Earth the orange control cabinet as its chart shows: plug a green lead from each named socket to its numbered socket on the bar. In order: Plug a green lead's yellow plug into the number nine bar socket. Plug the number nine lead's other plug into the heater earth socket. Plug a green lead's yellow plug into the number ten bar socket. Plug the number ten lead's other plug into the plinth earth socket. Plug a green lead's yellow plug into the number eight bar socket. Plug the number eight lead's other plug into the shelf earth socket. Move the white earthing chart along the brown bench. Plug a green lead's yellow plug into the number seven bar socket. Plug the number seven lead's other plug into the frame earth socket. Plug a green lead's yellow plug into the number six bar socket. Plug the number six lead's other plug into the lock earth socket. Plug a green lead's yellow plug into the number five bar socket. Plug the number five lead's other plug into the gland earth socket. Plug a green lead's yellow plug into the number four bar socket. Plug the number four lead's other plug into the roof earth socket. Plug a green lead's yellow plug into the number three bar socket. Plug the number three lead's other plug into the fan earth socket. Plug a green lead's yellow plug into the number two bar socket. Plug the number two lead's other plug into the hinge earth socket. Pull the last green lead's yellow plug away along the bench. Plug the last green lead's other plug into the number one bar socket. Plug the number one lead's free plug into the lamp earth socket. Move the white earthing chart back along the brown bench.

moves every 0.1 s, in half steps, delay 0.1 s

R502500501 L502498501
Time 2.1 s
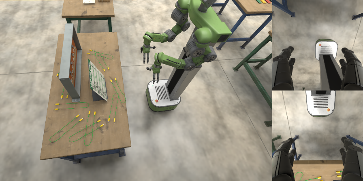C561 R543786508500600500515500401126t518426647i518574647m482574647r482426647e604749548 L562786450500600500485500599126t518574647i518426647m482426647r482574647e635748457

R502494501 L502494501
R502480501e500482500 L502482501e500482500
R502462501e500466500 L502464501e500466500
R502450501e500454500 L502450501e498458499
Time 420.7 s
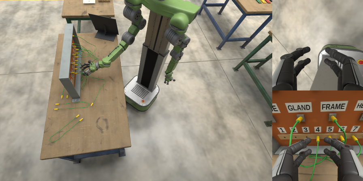C561 R394793463408535485485501599034t518475646i518525647m482525647r482474647e500743525 L633890504525596515442527423040t518528647i518472647m482472647r482528647e614753492

hold
hold
hold
hold
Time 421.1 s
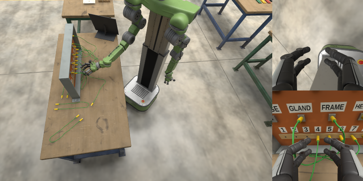C561 R394793463408535486485501599034t518475646i518525647m482525647r482474647e500743525 L633890504526596515442527423040t518528647i518472647m482472647r482528647e614753492

hold
B497504500
B488512500
B477523500
B467532500
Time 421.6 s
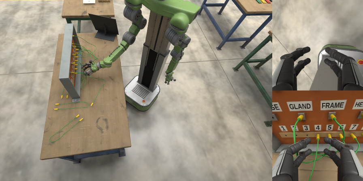C561 R399794463408536486485501599034t518475646i518525647m482525647r482474647e507743526 L639889504526595515442528423040t518528647i518472647m482472647r482528647e620753493

R518488504 B461538500
B460539500
B464535500
B472527500
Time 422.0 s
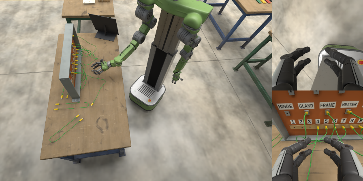C561 R425792467407535486485501599034t518475646i518525647m482525647r482474647e530743529 L663890508525596515442527423040t518528647i518472647m482472647r482528647e643753496

B483517500
hold
hold
hold
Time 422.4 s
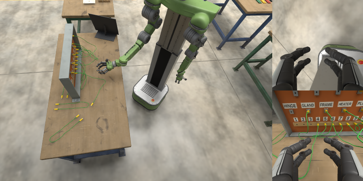C561 R430793468408535486485501599034t518475646i518525647m482525647r482474647e535743530 L668890508525596515442527423040t518528647i518472647m482472647r482528647e649753497

hold
hold
hold
hold
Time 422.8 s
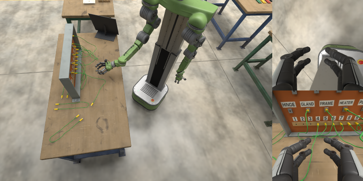C561 R429793468408535486485501599034t518475646i518525647m482525647r482474647e535743530 L668890508526596515442527423040t518528647i518472647m482472647r482528647e648753497

hold
hold
R522498486500492500500
R555490470500484500500
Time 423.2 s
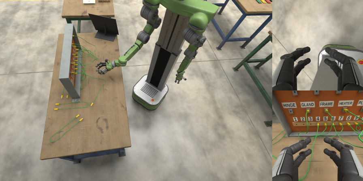C561 R431793467408535484483501598034t518475646i518525647m482525647r482474647e536743531 L668890508526596515442527423040t518528647i518472647m482472647r482528647e649753497

R590484456500478500500
R612484449498474501500
R625492449498472501500
R627500453500472500500
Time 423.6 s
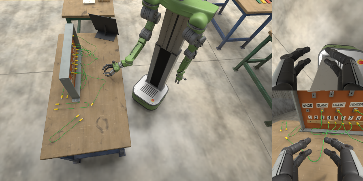C561 R454790456412535468466501594034t518475646i518525647m482525647r482474647e543741540 L668890508525596515442527423040t518528647i518472647m482472647r482528647e649753497

R626508454500472500500
R626516457500472500500
R625522459500472500500
R626526461500470500500
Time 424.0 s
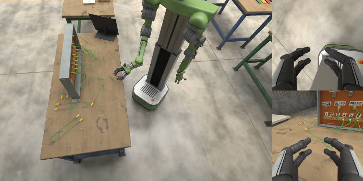C561 R481792447420535451448500585034t518475646i518525647m482525647r482474647e542740547 L668890508526596515442527423040t518528647i518472647m482472647r482528647e649753497

R625528459498468501500
R624528458498468501500
R620528459498468501500
R608526463497468502500
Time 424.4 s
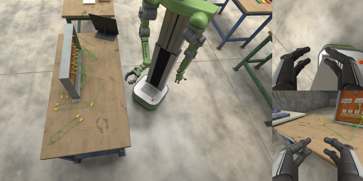C561 R508798438432533434431500572034t518475646i518525647m482525647r482474647e538743547 L668890508525596515442527423040t518528647i518472647m482472647r482528647e649753497

R584520471497474502500
R559512478498480501500
R530506487
hold
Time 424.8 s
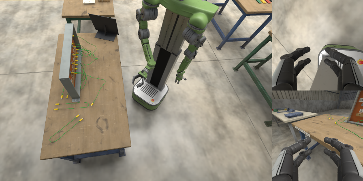C561 R521801433441531425421500562034t518475646i518525647m482525647r482474647e537746545 L668890508525596515442527423040t518528647i518472647m482472647r482528647e649753497

R500500500499498498500
hold
hold
hold
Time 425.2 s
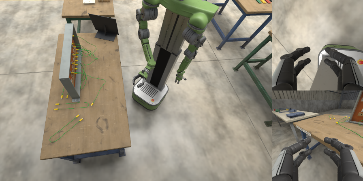C561 R521801433442531425421500561034t518475646i518525647m482525647r482474647e537746545 L668890508525596515442527423040t518528647i518472647m482472647r482528647e649753497

B502501496
B505504489
B508507481
B511509473
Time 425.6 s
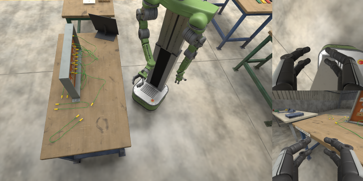C561 R518800433439531427423501564034t518475646i518525647m482525647r482474647e538746545 L668890503526596513439527426040t518528647i518472647m482472647r482528647e648753493

B515511465
R499502496 B519514458
B522516451
B524518444
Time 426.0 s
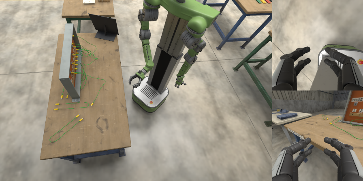C561 R508801433431531434431500572034t518475646i518525647m482525647r482474647e541746541 L665890485527596510431527433040t518528647i518472647m482472647r482528647e644753477

B527520438
B529521433
B532522428
B534524424
